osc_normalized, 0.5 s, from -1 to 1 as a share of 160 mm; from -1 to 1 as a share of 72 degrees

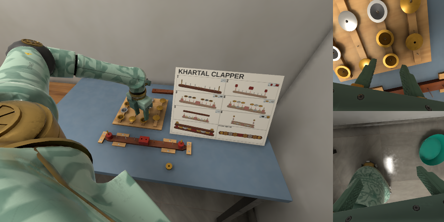R 47 -493 764, -1 0 -100, -72 -69 1, 110. L 389 472 878, 0 1 -100, 10 -99 -1, 48. Base. Head 43 46. Camera 116 55 1402, 51 48 -72, 68 -73 0

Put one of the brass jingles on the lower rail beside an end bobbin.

[0.000, 0.000, 0.000, 0.000, 0.000, 0.000, -1.00, 0.010, 0.002, -0.015, 0.001, -0.004, 0.010, 0.12, 0.000, 0.000, 0.000, 0.000, 0.000]
